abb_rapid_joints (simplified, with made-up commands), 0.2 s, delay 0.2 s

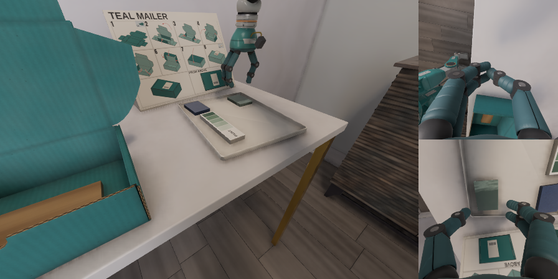R joints 81 57 -73 41 95 -81 -85, 599 -446 77, 0 2 -100, 7 100 2, 63, tips 0 -41 146, 12 40 146, -12 40 146. L joints 65 98 -62 119 95 -76 -135, 367 390 124, 0 0 -100, 99 12 0, 0, tips 0 5 144, 12 -4 146, -12 -3 146. Torso joints 471. Base. Head -33 36. Camera 181 -48 239, 68 -45 -58, -55 -83 0
T_ROB_R: MoveAbsJ [81.4,56.9,-72.5,40.7,94.6,-81.3,-85.4], v10, fine, tool0;
T_ROB_R: g_MoveTo 63.4;
T_ROB_R: Set_thumb [0.0,-40.7,145.6];
T_ROB_R: Set_index [11.5,39.8,146.5];
T_ROB_R: Set_middle [-11.5,39.7,146.4];
T_ROB_L: MoveAbsJ [64.8,98.1,-62.1,119.4,94.7,-75.5,-134.7], v10, fine, tool0;
T_ROB_L: g_MoveTo 0.0;
T_ROB_L: Set_thumb [0.0,5.3,144.2];
T_ROB_L: Set_index [11.5,-3.7,146.2];
T_ROB_L: Set_middle [-11.5,-2.8,146.0];
Set_torso [471.4];
Set_base [0.0,0.0,0.0];
Set_head [-33.4,35.6];

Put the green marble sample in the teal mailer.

T_ROB_R: MoveAbsJ [79.5,52.3,-72.2,33.8,93.6,-78.9,-89.6], v200, fine, tool0;
T_ROB_R: g_MoveTo 57.8;
T_ROB_R: Set_thumb [0.0,-38.2,145.6];
T_ROB_R: Set_index [11.5,37.8,146.5];
T_ROB_R: Set_middle [-11.5,37.7,146.4];
T_ROB_L: Set_thumb [0.0,4.8,144.1];
T_ROB_L: Set_index [11.5,-3.3,145.7];
T_ROB_L: Set_middle [-11.5,-1.6,145.4];
